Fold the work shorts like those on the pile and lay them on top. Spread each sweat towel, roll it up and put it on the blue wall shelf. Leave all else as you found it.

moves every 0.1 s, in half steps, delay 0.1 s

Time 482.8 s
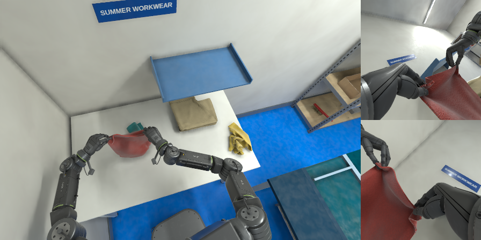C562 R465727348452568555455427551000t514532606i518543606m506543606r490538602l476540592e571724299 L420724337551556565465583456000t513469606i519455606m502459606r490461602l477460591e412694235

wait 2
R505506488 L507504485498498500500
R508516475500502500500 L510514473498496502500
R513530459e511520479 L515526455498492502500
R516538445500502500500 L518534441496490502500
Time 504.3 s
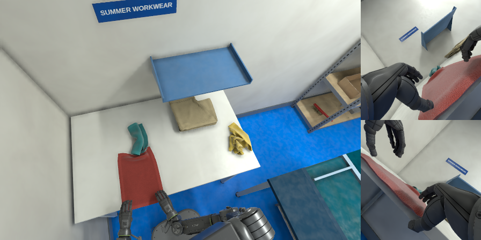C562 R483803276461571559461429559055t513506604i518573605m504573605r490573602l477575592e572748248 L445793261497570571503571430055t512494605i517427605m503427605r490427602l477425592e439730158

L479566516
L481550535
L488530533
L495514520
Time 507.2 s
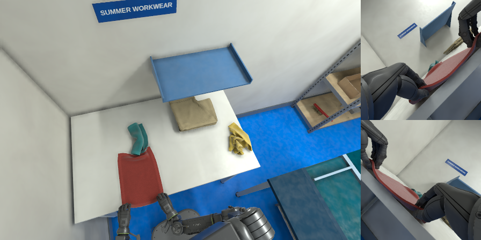C562 R483798277460570559461429559001t512529605i519542605m504542606r489542602l476541592e575748249 L441798265497571571503571429002t513471606i518457606m503456607r490459603l477453592e439733165

Rt500504499i499498499m500499499 Lt500489497m501504498l500507499
Rt501512496i499494498m500496498 Lt501481494i499509497m501505497
Rt502520493i498490496m500493497 Lt502475491i499512495m501506496
Rt503525491i498489495m500492497
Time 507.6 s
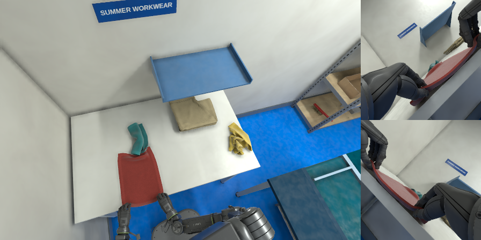C562 R483798277460570559461429559000t512529606i518541605m503541606r489539602l477540592e575748249 L441798265497571571503571429001t514470606i519457606m504457607r490462603l477460591e439733165

Lt501476491i497513495
Lt500475490m500508496
Ri502487495
hold
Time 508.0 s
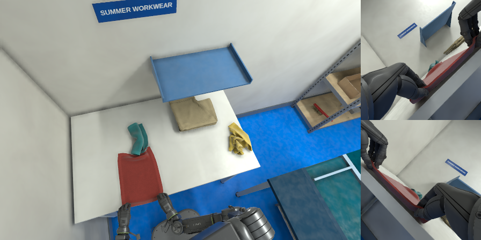C562 R483798277460570559461429559000t510530605i514543605m501541606r489538602l477540592e575748249 L441798265497571571503571429000t513470606i516458605m504457606r490462603l477460591e439733165

hold
hold
R500496502494500498500 L500494502494500500500
R500490504490500495500 L500488504490500499500
R501482508483498491500 L501480508482498497500
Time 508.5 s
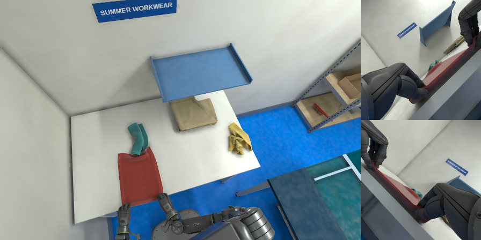C562 R482798277461572557460431560000t510530606i514542605m502540606r490538602l477540592e576748249 L441797266497572569503569428000t513470606i515458605m504457606r490462603l477460591e438732164

R499474510479498489500 L501476510476498498500
R499472514475496490500 L499472514472500498500
R497472516473496488500 L499472514470500496500
R497476516473496488500 L499474516470500496500
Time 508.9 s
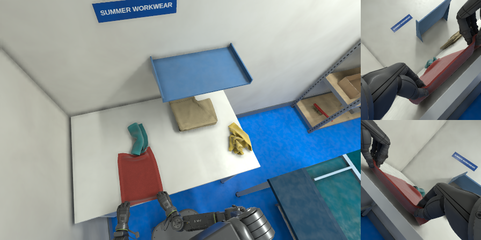C562 R482794279465582546455442568000t510530606i514542605m502540606r490538602l477540592e579747250 L441794267498582557505557418000t513470606i515458605m504458606r490462603l477460591e442732161

R495478518473496488500 L497478518472500496500
R495480520473498488500 L497482518472500496500
R493484521471500488500 L495484520470498498500
R494486525471502488500 L494486523470496498500
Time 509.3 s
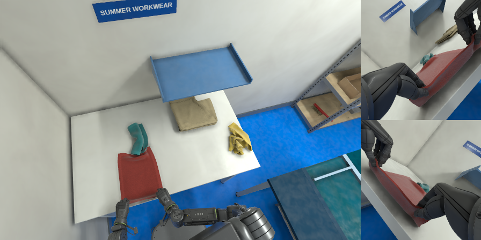C562 R481791282471590532451457576000t510529606i514542605m502540606r490538602l477540592e580747252 L440791270500590543506543410000t513470606i515458605m504458606r490462603l477460591e452737162

R494488527471502488500 L492488525470496496500
R492488529473502488500 L492490527470496496500e534530556
R492490529473502488500 L492490529470496496500e522526561
R492492529473502488500 L492492529470496496500e513522563
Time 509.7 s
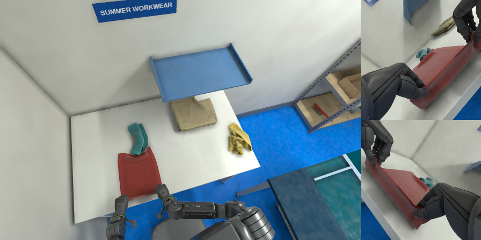C562 R480790286478596517449474582000t511529606i514542605m502540606r490538602l477540592e577746257 L439790274501596526508526404000t513470606i515458605m504458606r490462603l477460591e459743170

R492494529471502488500 L492494529470498496500
R492498529471502488500m502494497 L494498529470498496500
R492504527471502488500 L494502529470498496500
R492510527473504488500 L494508527470496496500
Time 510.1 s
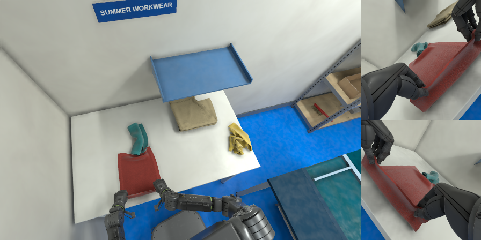C562 R479790290485599501449491586000t511529606i515542605m502540606r490538602l477540592e573745262 L437789279503599509510509401000t513471606i515458605m504458606r490462603l477460591e458745180

R492514525473504488500e466492535 L494514527470496496500
R494520525473504488500 L494520525470496496500
R494524525473504488500 L494524525472496496500
R496524522477504490500 L496524522476498498500
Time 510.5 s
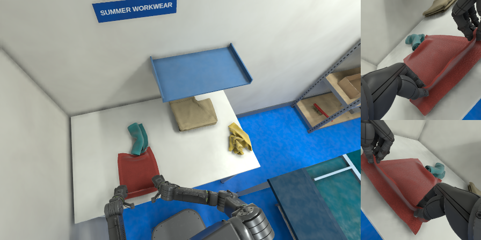C562 R477793294492599486451508587000t511529606i515541605m502540606r490538602l477540592e568744267 L436793282506600492512491401000t513471606i515458605m504458606r490462603l477460591e456746192

R495520518481502491500 L497520516480498497500
hold
R500504504 L500504504
hold
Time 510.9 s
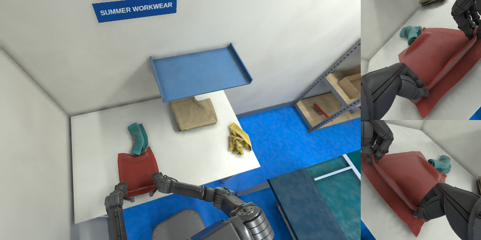C562 R477796296496597478452517586000t511529606i515541605m502540606r490538602l477540592e564743270 L436796284507598483513483402000t513471606i515458605m504458606r490462603l477460591e455746197

hold
hold
R498502504t504521492i502490496m501497498r500502500l499502500 L500500504t502479492i501509496m499504498r500497500l499498501
R497502510t502506497i503503500m501509500r499511501l497509502 L499502510502500500500t501494497i502496501m499492500r499487501l497489502
